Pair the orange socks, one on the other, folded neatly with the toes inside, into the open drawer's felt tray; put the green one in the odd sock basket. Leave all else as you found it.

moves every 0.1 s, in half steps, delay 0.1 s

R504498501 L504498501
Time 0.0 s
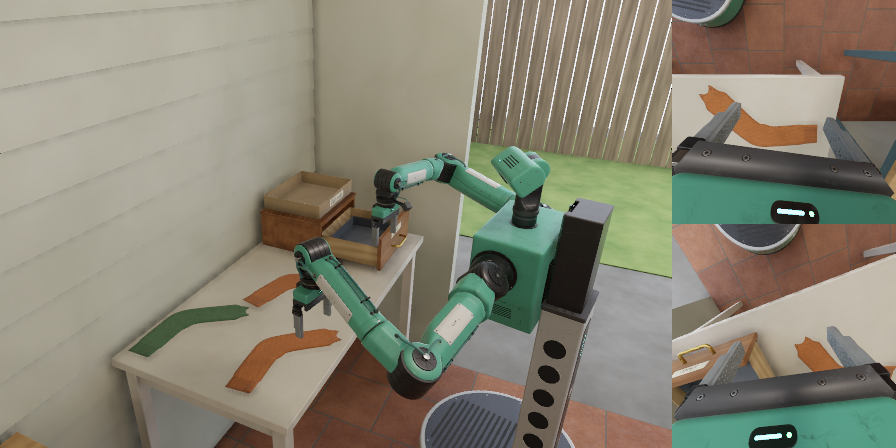C526 R546714656500600500442500418110e608673725 L489716534500600500441500419110e548700474

B502502501
B506509503
L500498500 B512518506
B518527509
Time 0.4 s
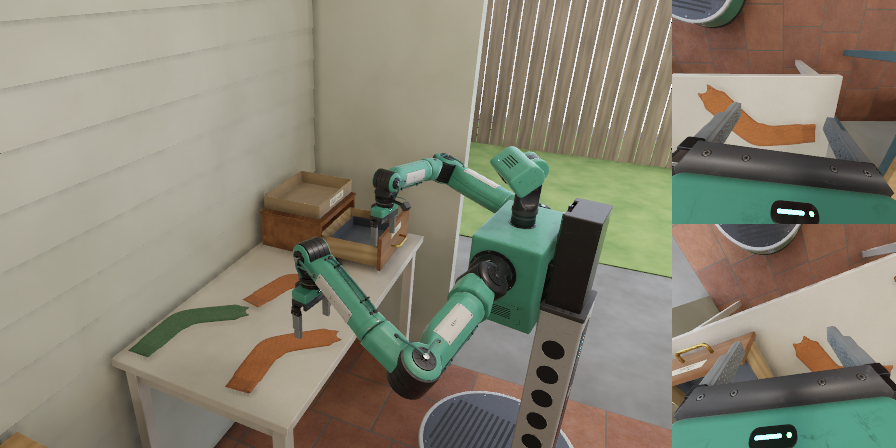C526 R544714655500600500443500418110e606673724 L488715532500600499442499419110e547700472

B523535512
R498500498 B527541514
B531547516
B534551518
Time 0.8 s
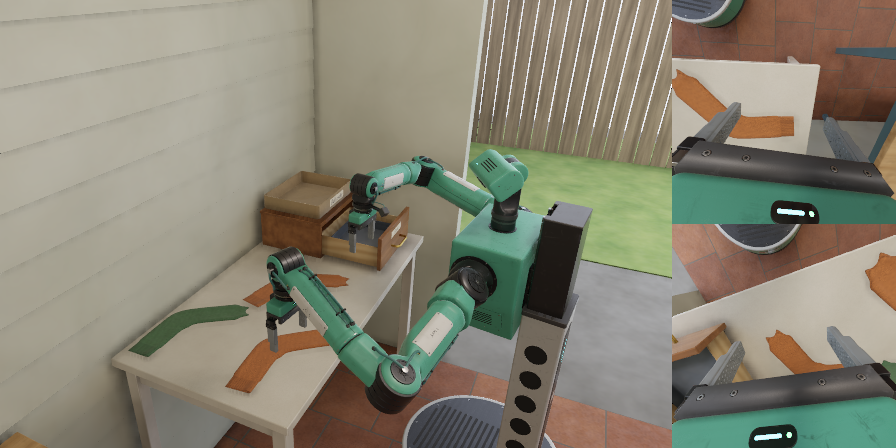C526 R523714643500600500446500416110e585673716 L472716518500600500445500417110e535700463

B536554519
B536555519
B536555519
B535553519
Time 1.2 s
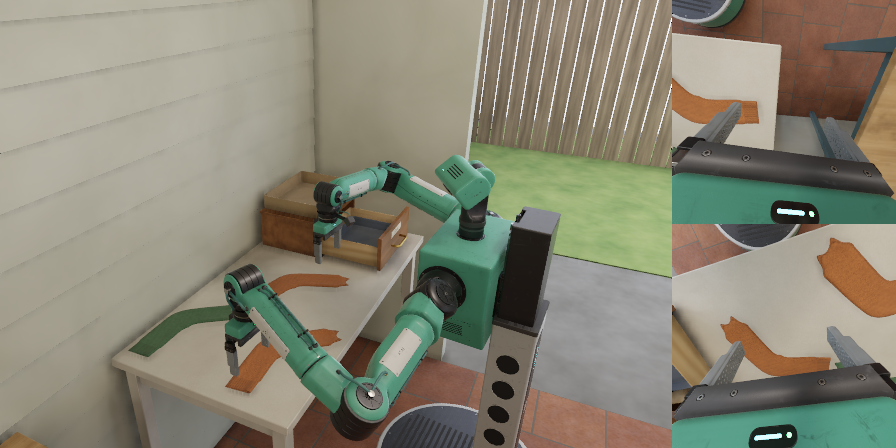C526 R494714625500600500451500413110e552673701 L450716497501600500450500414110e517700446

B534550518
B530545516
B526539514
B521532511
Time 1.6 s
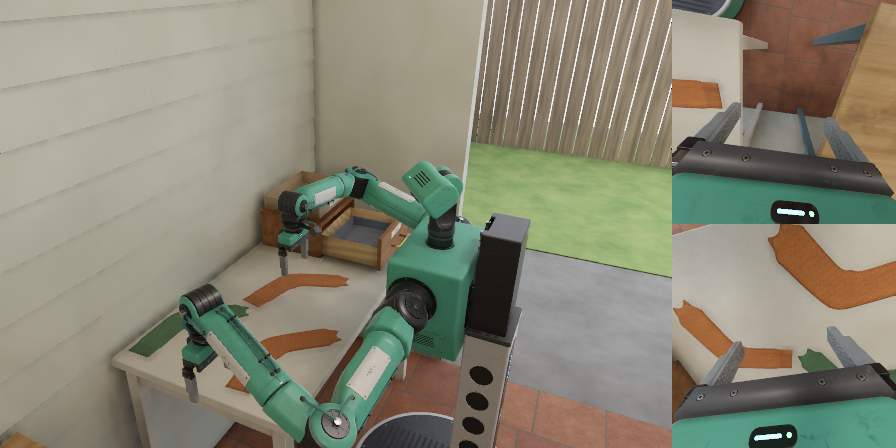C526 R469714607500600500455500411110e523673686 L431716477501600500454500411110e501700429

B516524508
B511515505
B505506503
hold
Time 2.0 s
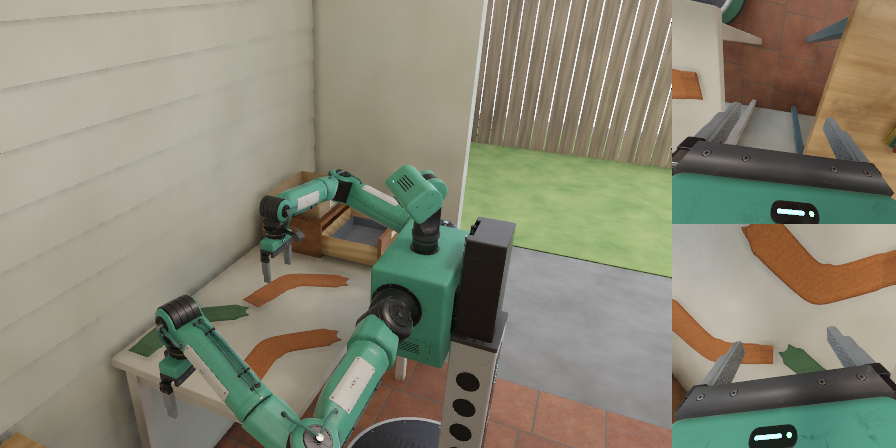C526 R458714599500600500457500410110e508673678 L424716468501600500456500410110e493700420

hold
hold
hold
hold
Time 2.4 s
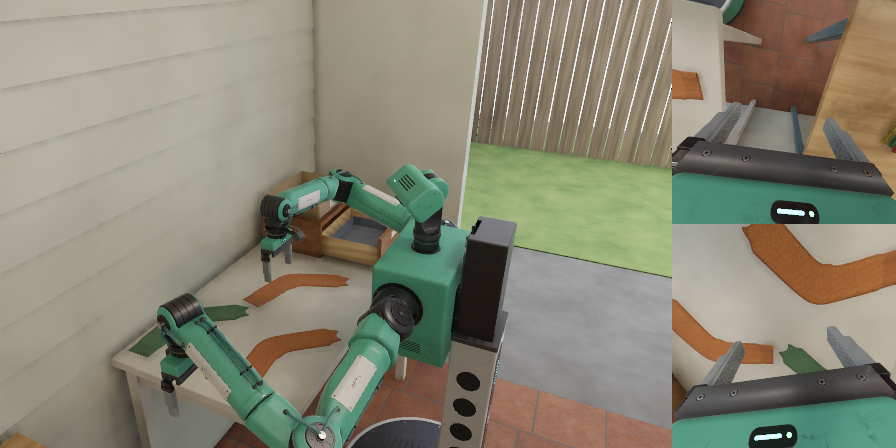C526 R459714599500600500457500410110e507673678 L425716469500600500456500410110e493700420

hold
hold
hold
L502498500
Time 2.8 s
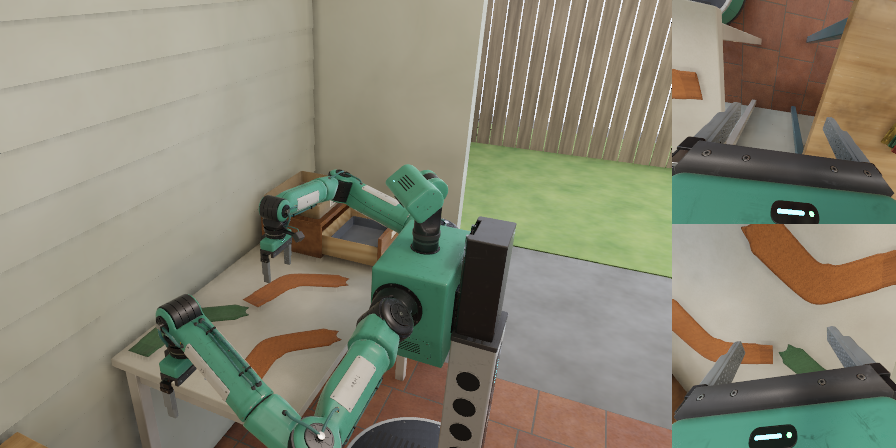C526 R459714599500600500457500410110e507673677 L424716468500600500456500410110e493700420

L502500500
hold
L504500503
L504502503500498500500
L504504503502498500500
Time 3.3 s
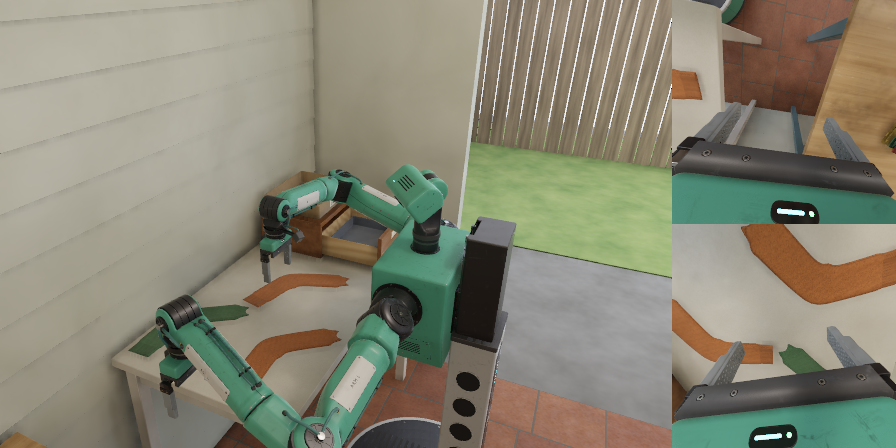C526 R458714599500600500457500410110e507673677 L424716469500600500456500410110e493700420

L504504503502498498500
L505504503
Re498500498 L505506505502498500500e498510502
L505508507502498500500e497514504
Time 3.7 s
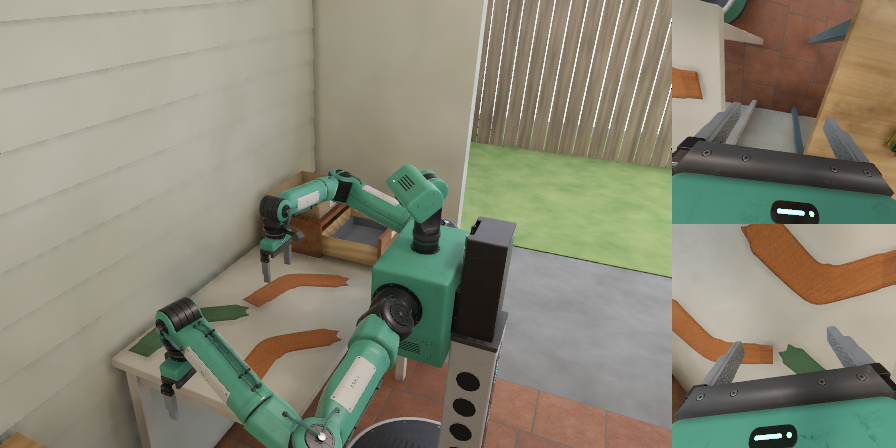C526 R458714599500600500457500410110e507673677 L424718469501600501458501409110e493700419

L503508507502498498500e498510502
L503510507502498498500e498504502
L504512509502496498500e500510502
L506512511504496499500e498510502
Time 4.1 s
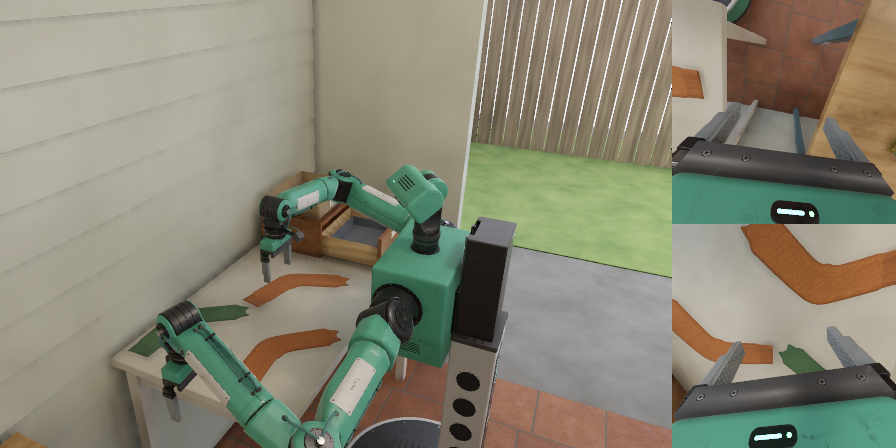C526 R458714599500600500457500410110e507673677 L425720470502600503459503409110e493703420

L503512513e498508502
L503514515504498499500e495510503
L503512517504498499500e493510505
L502516519504500499500e493512505
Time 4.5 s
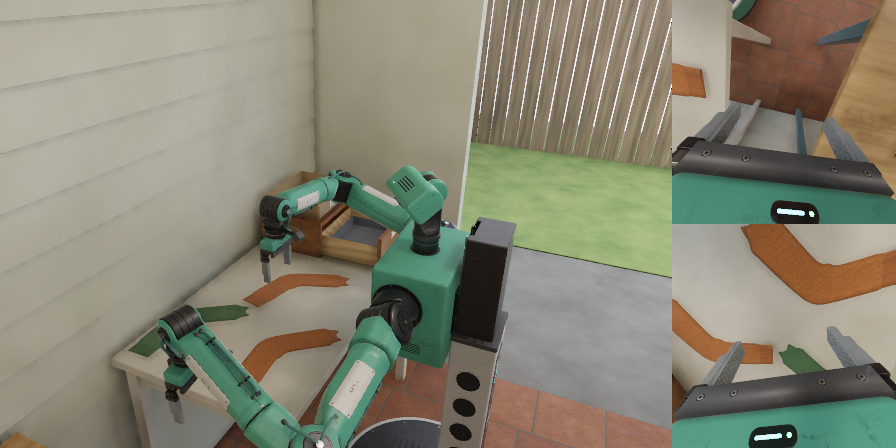C526 R458714599500600500457500410110e507673677 L425724473503600505461506408110e493706420

L502516521504500499500e491512506
L503516523504498499500e490516508
L503514525504500499500e488512508
L502514529504500499500e486512509
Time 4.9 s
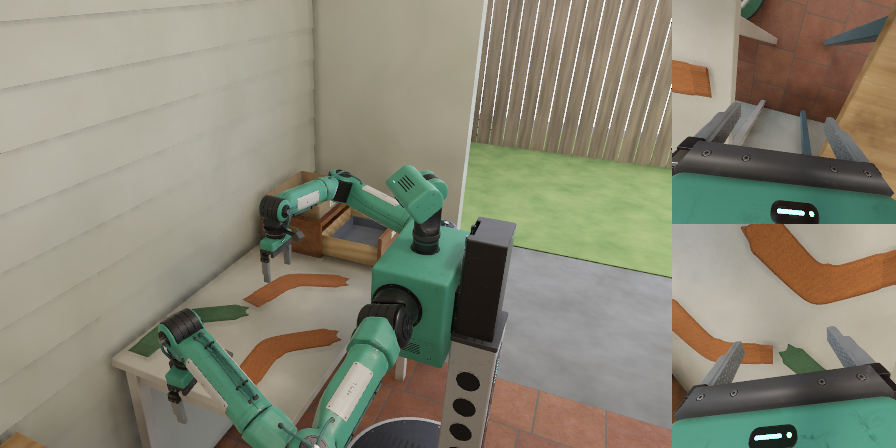C526 R458714599500600500457500410110e507673677 L425728477504600509462509408110e491710421

L502514531505500497500e483514511
L501512533e481508512
L501514535504502499500e486508507
L501510537e484506509
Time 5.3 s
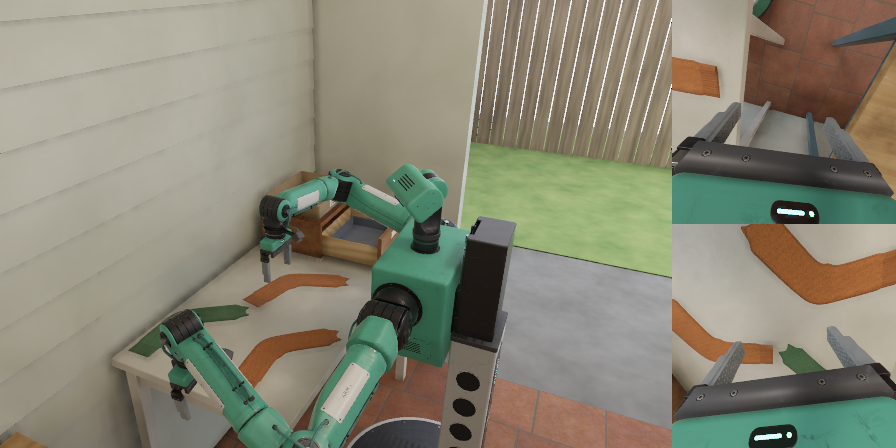C526 R458714599500600500457500410110e507673677 L425732485506599512462513408110e487713424

L502508537502502498500e481506510
L502508539502502498500e479506514
L504508542504504499500e476510517
L503504544e476506516
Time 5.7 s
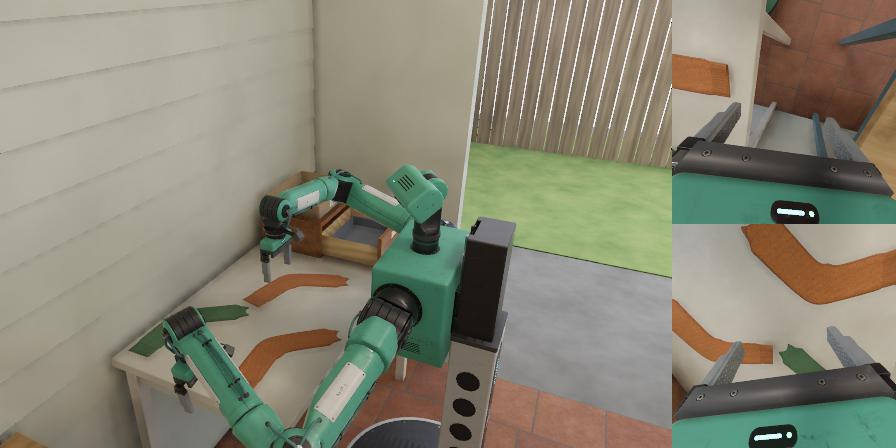C526 R458714599500600500457500410110e507673677 L424734492507599513461515409110e484714426

L502504541502504500500e474500517
L502502541500504502500e476500516
L504500542500504502500e474502519
L504498540500504500500e474500519
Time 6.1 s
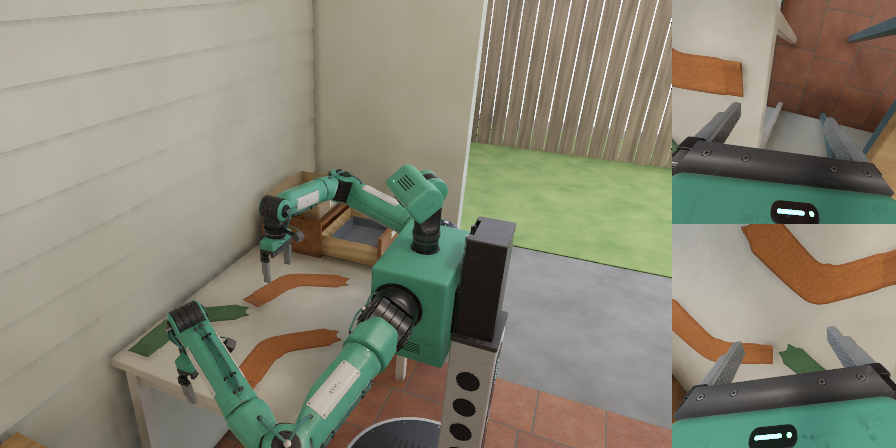C526 R458714599500600500457500410110e507673677 L424735501507599514458516411110e479714429

L504498540500504500500e474496519
L504496538500504502500e476492517
L505494536498504502500e476490516
L503494533498504502500e476486516
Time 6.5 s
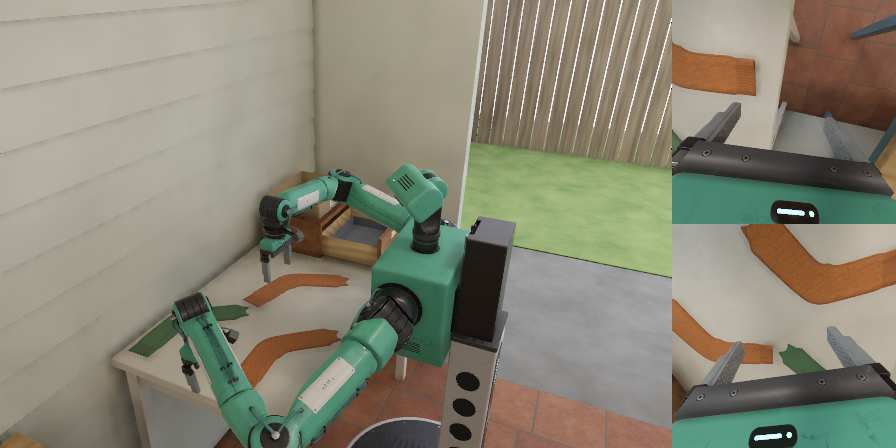C526 R458714599500600500457500410110e507673677 L425735510507599513455515412110e473713433

L504494531497504504500e476486519
L505492527495504503500e478484516
L505492526e481484514
L505492524497502504500e483486515
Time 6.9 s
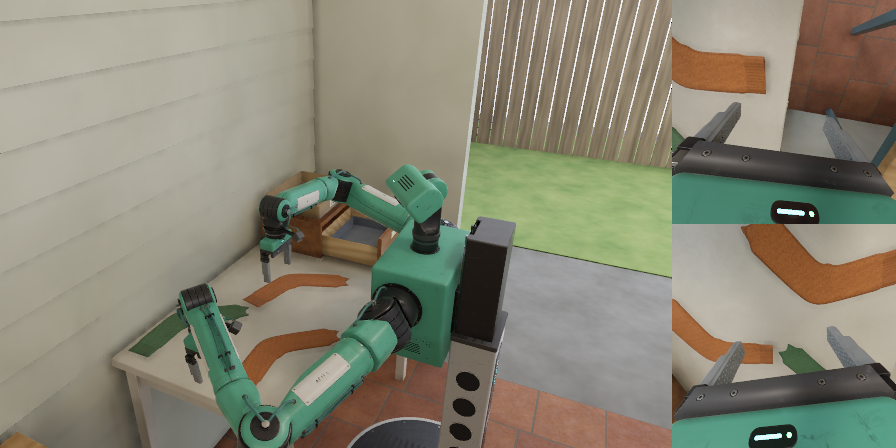C526 R458714599500600500457500410110e507673677 L425734516506599510452512413110e469709436

L506492522495502503500e483482515
L504492519495502503500e483480515
L505492517495502503500e485480511
L503492513e487482512
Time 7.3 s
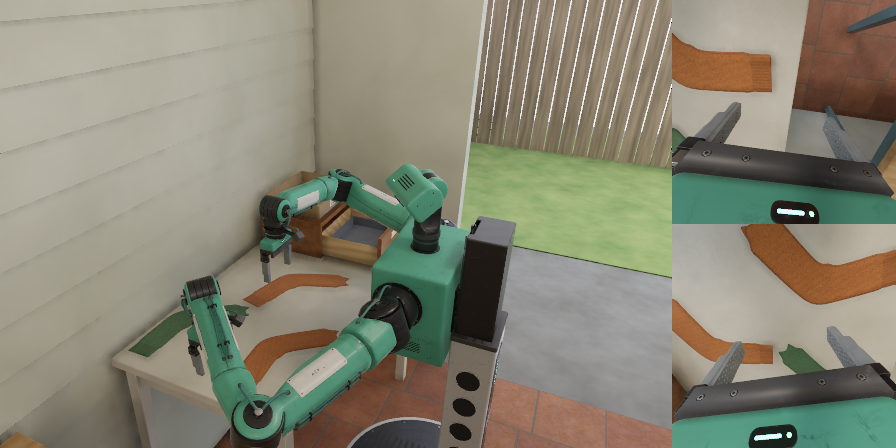C526 R459714599500600500457500410110e507673677 L426733521505600507451508413110e465705439

L504492511497500504500e490482510
L504492509495500503500e490480508
L504492509495500503500e490482510
L502494509e493488507
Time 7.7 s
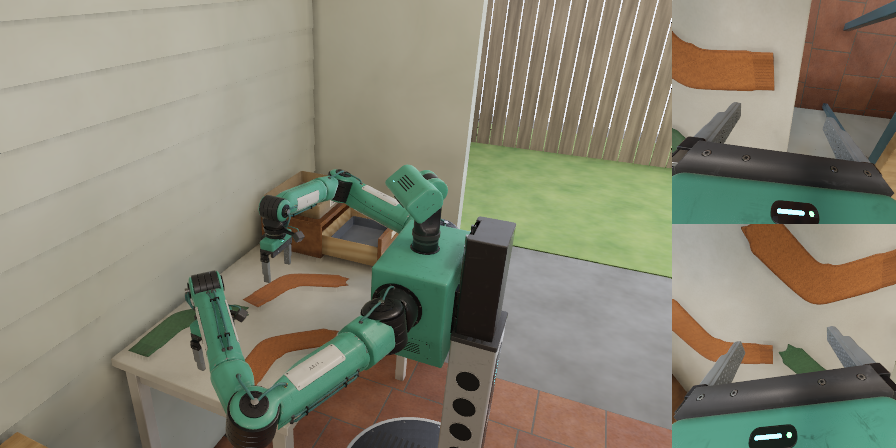C526 R458714599500600500457500410110e507673677 L426732523503600504450504413110e463700440

L503494507498502502500e493488505
L503494505498502502500e493490505
L503494505497500504500e493492505
Re498500498 Le495490505
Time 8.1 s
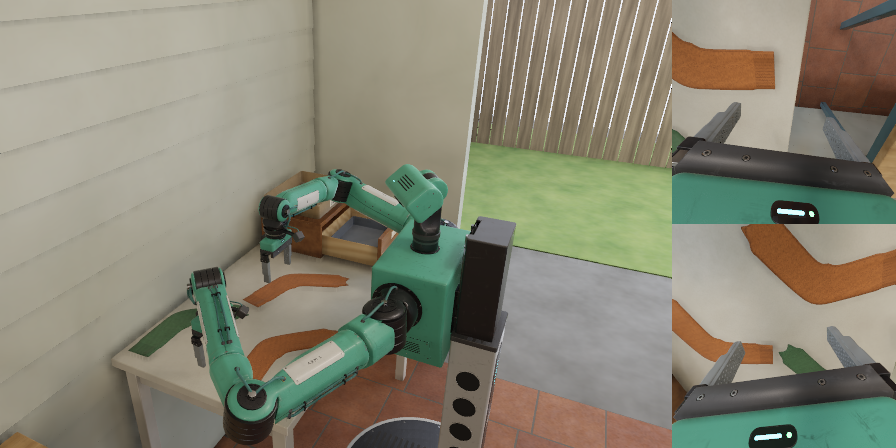C526 R458714599500600500457500410110e507673677 L426731525501600502450502414110e462698441

L504496503
L504496501498500500500
hold
hold
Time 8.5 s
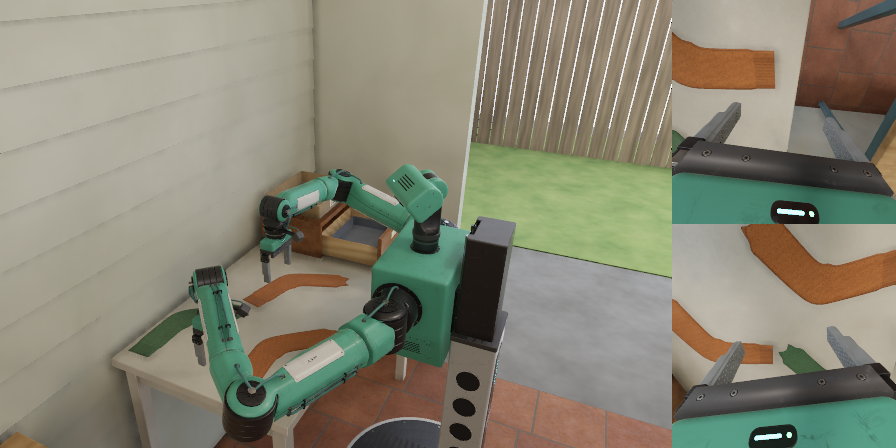C526 R458714599500600500457500410110e507672677 L426731525500600500450500413110e462696442

hold
hold
L504496501
L506496501
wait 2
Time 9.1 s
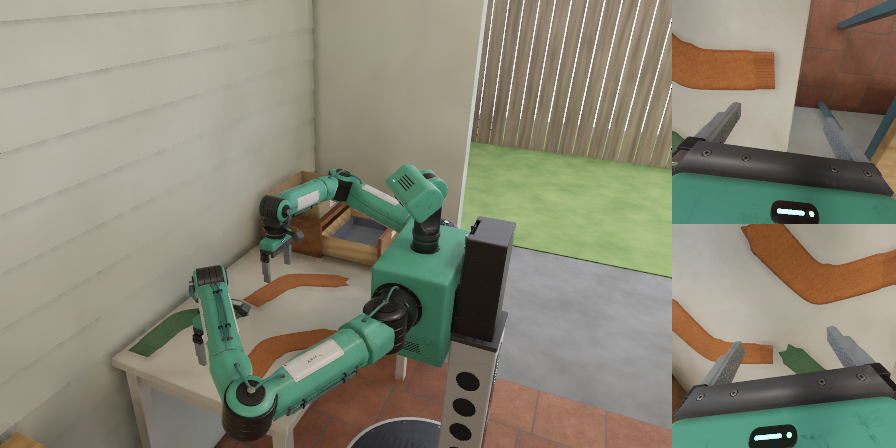C526 R458714599500600500457500410110e507672677 L426731525501600500450500413110e462696442

hold
R515508517500508500460 L503502527500500502460
R528518534500516500460 L505510554500502502460
R538528553500524500460 L506516581500504500460e453500558
R547534561500530500461 L505518595500502500460e447500569
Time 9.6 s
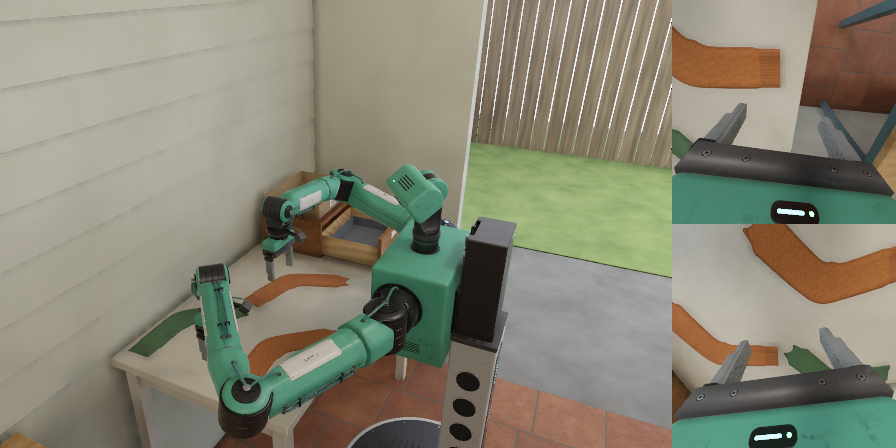C526 R461716602500600500452500412081e510674681 L427732530500600500449500414085e458697446

R550536564500532500500 L506520599500502500474e445506578
R550534564500530500500 L508522600500504500500e448510581
R551534562500530500500 L506522597502504500500e454508584
R551536562500530500500 L506520599502504500500e457506587
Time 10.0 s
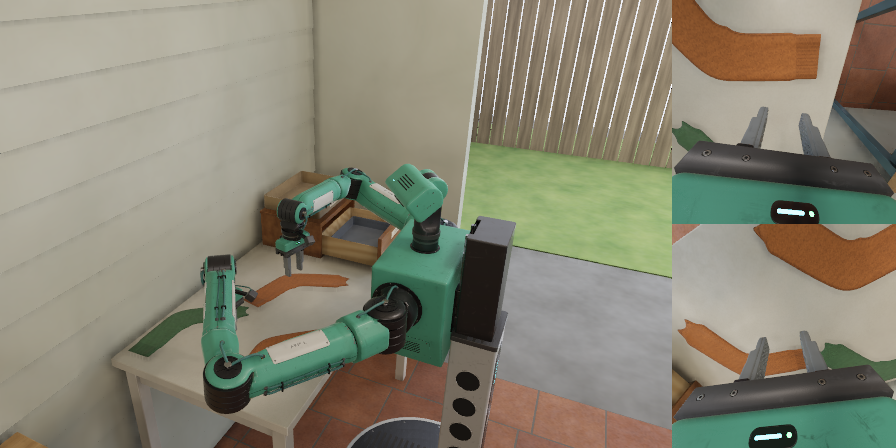C526 R471724616500600500433500425042e520677694 L427737551500600499447500415042e447697462

R550536564500530500500 L506520599
R550534565500530500500 L506520599500504502500
R548534563500532500500 L506522597
R551536562500532498500 L506522599502504500500
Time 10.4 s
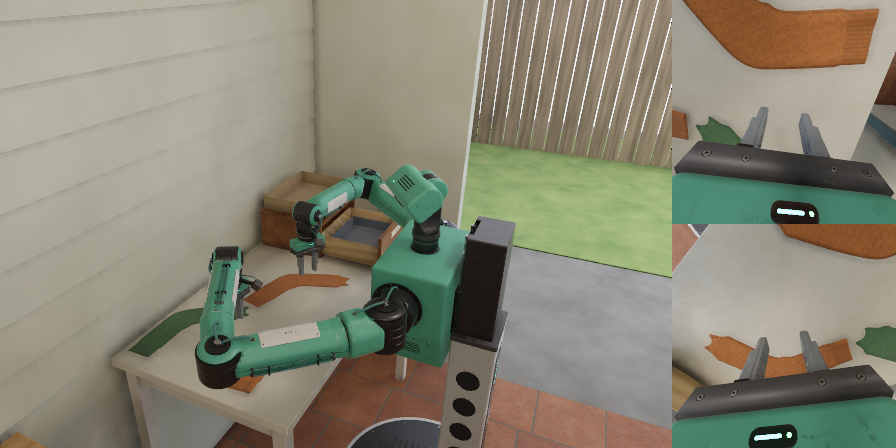C526 R481732630499600500418499443042e534682706 L428742573500600500445500416042e439699482

R549536561500530498500 L506522597502504500500
R549536561500530500500 L506522597e488506596
R549534561500530500500 L506520597502504502500
R550534564500530500500 L506520597
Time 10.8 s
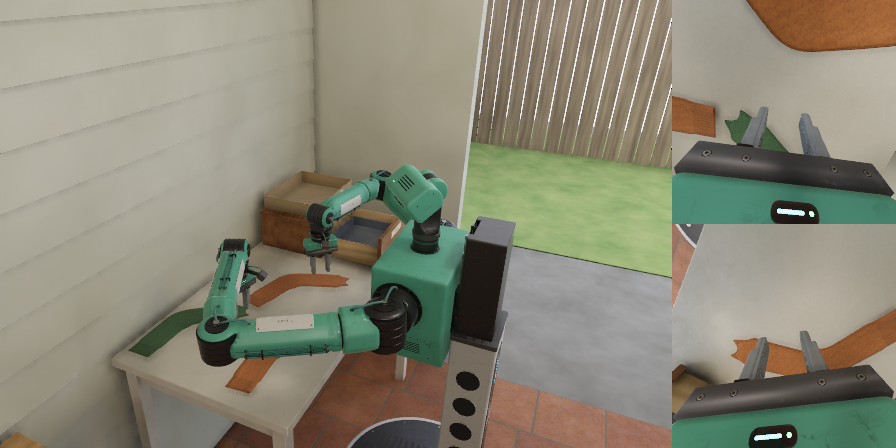C526 R492741644500600500407500464042e550688716 L429747595500600500443500418042e435701502

R548536563500530500500e585520526 L504522597500504500500
R549536561500532500500e584516519 L504522597
R549536559502532500500 L505522595502504500500
R547534559502530500500 L505522593
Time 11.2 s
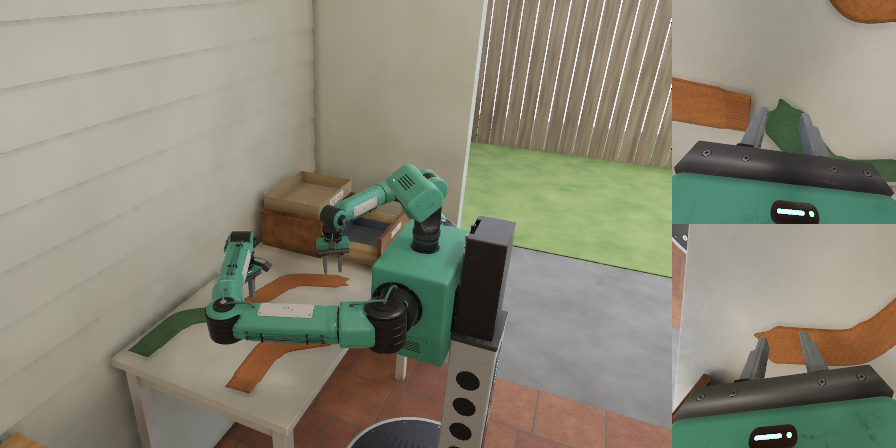C526 R502749658500600499401500487042e570692722 L430752617500600499441499419042e436703524

R541528549500524500500 L504516580502502502500
R531520537500518500500 L504512560502502502500
R517510518500510498500 L502506529502502500500
L499500506
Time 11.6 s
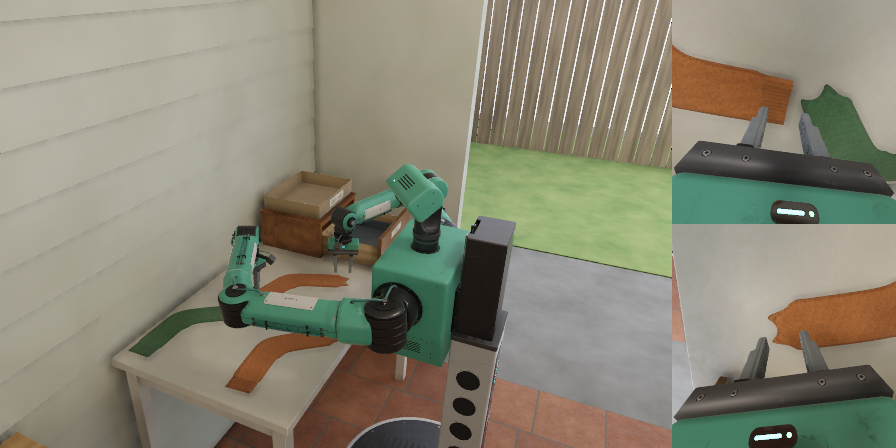C526 R511756669499600499400499506042e586696724 L431756635499600500439499420042e440705542

hold
R500498498
hold
hold
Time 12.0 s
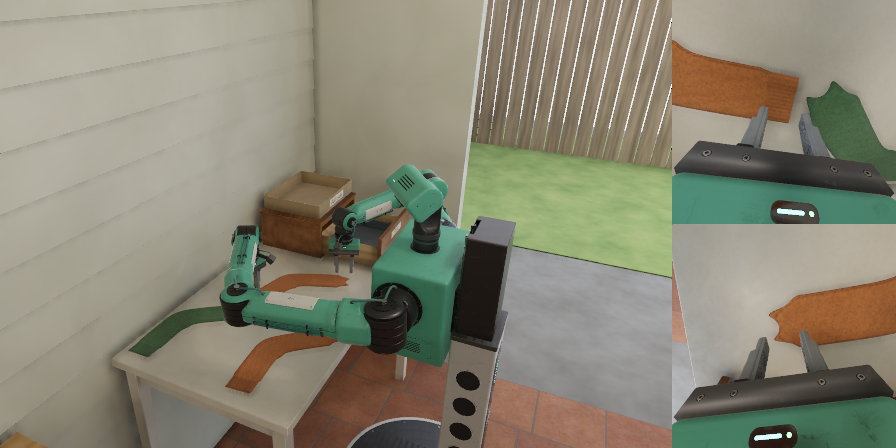C526 R511756670500600500400500507042e587696724 L430757636500600500439500421042e440705543

R501496496 L501498496
L499498494
hold
hold
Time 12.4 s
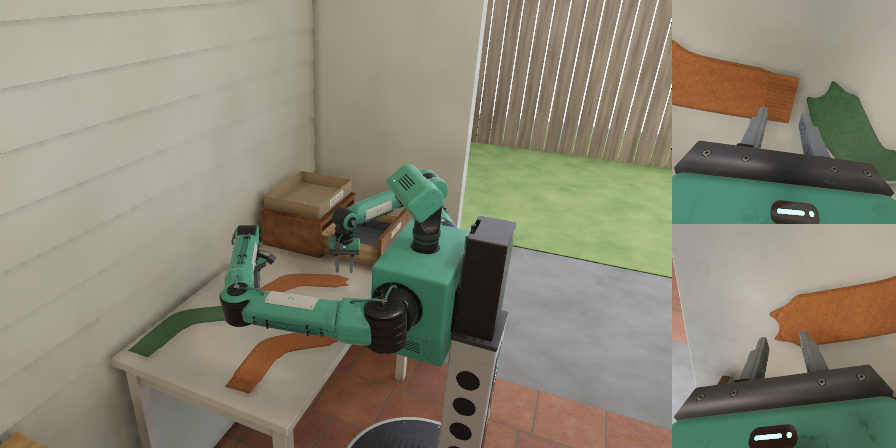C526 R511756670500600500400500507042e587696724 L430757636499600500439500421042e440705542

hold
R500506498 L500508498e501498504
R499516496 L502520498
R499526496 L502528498
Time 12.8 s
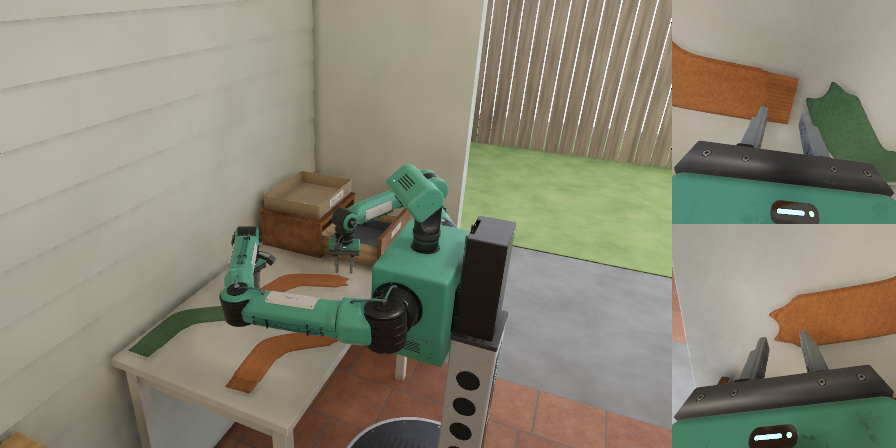C526 R511758670500600500400500507042e586697724 L430759635499600500439500421042e440705542

R499532496502502500500 L502534498
R497534495 L502536498498502500500
R497532495 L502536500
R498528498 L502530500
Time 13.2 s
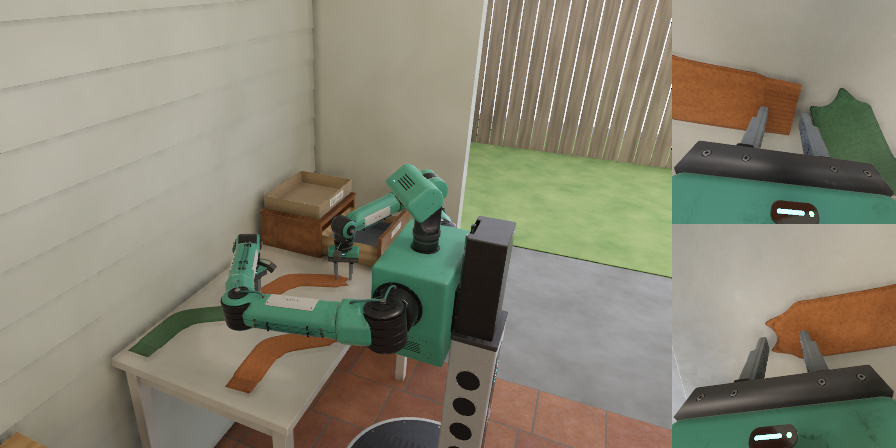C526 R510764669500600500400500508042e585699724 L431766636500600499438499421042e441709543

R498520498 L502524498
R501512496
L501520496
R500512498
